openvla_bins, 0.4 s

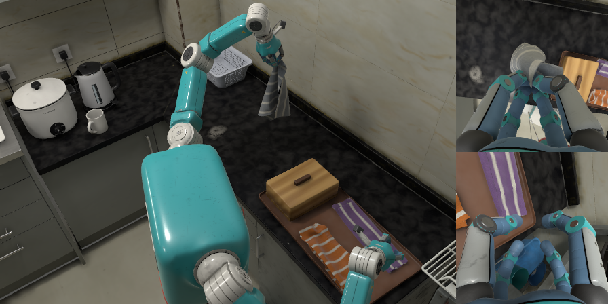R 475 296 1238, 57 6 82, 81 11 -57, 36, tips 0 -25 123, 24 0 123, 0 25 123, -25 0 123. L 170 -320 1488, 36 50 79, 93 -20 -30, 0, tips 0 5 123, 6 0 123, 0 -6 125, -4 0 126. Base. Camera 1259, -7 -72 -69

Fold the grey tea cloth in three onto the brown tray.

128 128 128 128 128 128 73 128 128 128 128 128 128 128 128 128 128 128 128 129 129 125 128 129 130 0 128 128 128 128 128 128 128 128 128 128 128 128 128 128 128
